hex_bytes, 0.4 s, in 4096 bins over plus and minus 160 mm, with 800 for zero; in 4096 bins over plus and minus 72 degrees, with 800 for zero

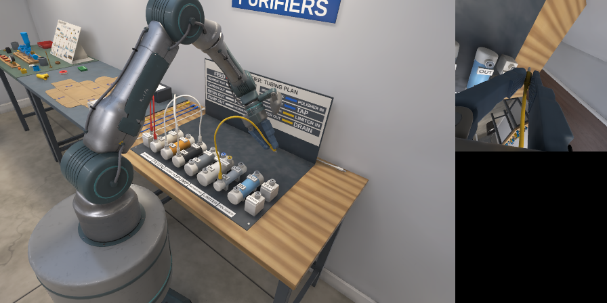R 188 545 825, 49 77 -42, 72 -62 -30, 11. Base. Camera 727, 2 57 82, 100 -4 0

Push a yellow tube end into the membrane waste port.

7D24CB4CD8D0782507FFC800800800
